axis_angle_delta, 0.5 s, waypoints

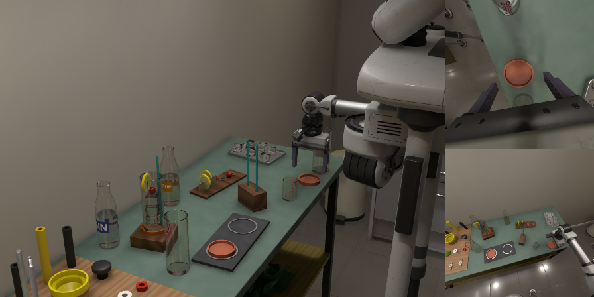R 524 -383 907, 1 1 -100, 100 0 1, 96. Base. Camera -40 1275 1701, 44 -81 -39, -88 -47 -1

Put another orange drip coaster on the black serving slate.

position: -0.4 0.0 -4.1; rotation: -0.77 -0.44 0.47 0.1
